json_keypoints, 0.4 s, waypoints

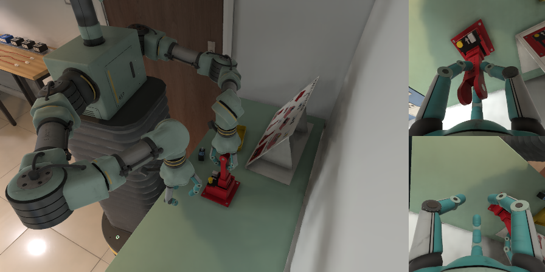R 407 -262 200, 1 0 -100, 14 99 0, 47, tips 0 -32 147, 27 16 146, -27 16 146. L 495 -74 161, 0 0 -100, 14 99 0, 19, tips 0 16 147, 15 -8 148, -16 -9 147. Base. Camera 639 -656 860, -26 68 -69, 94 33 -3
{"right": {"points": [406.6, -262.6, 319.8, 402.6, -295.7, 199.7, 412.0, -229.0, 199.9], "thumb": [0.0, -32.3, 146.5], "index": [27.2, 15.5, 146.1], "middle": [-27.2, 15.5, 146.1]}, "left": {"points": [495.5, -74.1, 280.9, 498.2, -54.9, 160.9, 492.7, -93.1, 160.9], "thumb": [0.0, 16.3, 147.0], "index": [15.2, -8.3, 147.6], "middle": [-16.3, -8.6, 147.4]}, "base": [0.0, 0.0, 0.000]}

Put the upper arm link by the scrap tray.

{"right": {"points": [406.7, -262.5, 319.7, 402.6, -295.9, 199.6, 412.1, -228.8, 199.8], "thumb": [0.0, -32.3, 146.6], "index": [26.8, 15.5, 146.1], "middle": [-26.8, 15.4, 146.1]}, "left": {"points": [495.6, -74.0, 280.7, 497.1, -63.5, 160.7, 494.1, -84.2, 160.7], "thumb": [0.0, 8.5, 142.7], "index": [1.8, -1.3, 140.1], "middle": [-1.6, -1.1, 140.1]}, "base": [0.1, 0.1, 0.000]}
